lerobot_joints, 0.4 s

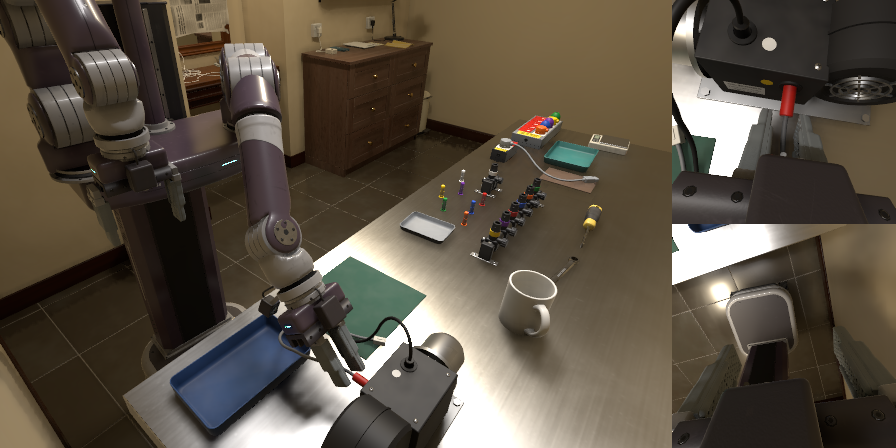R joints -1 -8 28 119 0 41 1, 329 -184 216, 0 0 -100, 0 -100 0, 94. L joints -30 68 7 57 119 -25 -92, 667 -63 66, 64 6 -76, 10 -99 0, 24. Torso joints 705. Camera 919 -343 568, -60 59 -55, 69 72 2
{"right_j1.pos": -1.2, "right_j2.pos": -7.8, "right_j3.pos": 27.9, "right_j4.pos": 119.4, "right_j5.pos": 0.0, "right_j6.pos": 40.5, "right_j7.pos": 1.2, "right_grip.pos": 100, "left_j1.pos": -29.9, "left_j2.pos": 68.1, "left_j3.pos": 7.2, "left_j4.pos": 57.2, "left_j5.pos": 118.5, "left_j6.pos": -25.4, "left_j7.pos": -92.3, "left_grip.pos": 26, "t1.pos": 705.4}

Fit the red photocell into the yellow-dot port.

{"right_j1.pos": -1.2, "right_j2.pos": -7.8, "right_j3.pos": 27.9, "right_j4.pos": 119.3, "right_j5.pos": 0.0, "right_j6.pos": 40.5, "right_j7.pos": 1.2, "right_grip.pos": 100, "left_j1.pos": -29.9, "left_j2.pos": 69.2, "left_j3.pos": 6.4, "left_j4.pos": 56.3, "left_j5.pos": 119.8, "left_j6.pos": -26.0, "left_j7.pos": -93.3, "left_grip.pos": 0, "t1.pos": 705.4}
